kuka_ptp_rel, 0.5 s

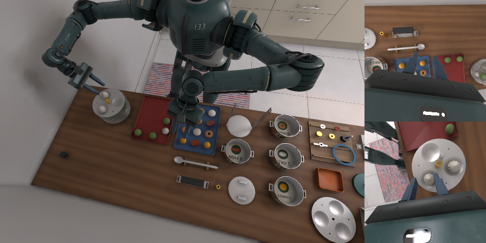R joints 92 63 -88 84 -60 89 -82, 473 -302 165, -11 49 -87, 97 24 1, 42. L joints 122 45 -109 112 -95 73 67, 511 175 245, 50 0 -86, -1 -100 0, 36. Torso joints 342. Base. Camera 660 306 833, -30 -23 -93, -48 88 -6

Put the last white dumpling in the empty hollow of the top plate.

R: PTP_REL {A1 -1.20, A2 14.56, A3 0.99, A4 31.88, A5 -4.55, A6 -14.31, A7 26.60}
L: PTP_REL {A1 -0.07, A2 -0.01, A3 -0.02, A4 -0.11, A5 0.00, A6 -0.05, A7 -0.09}
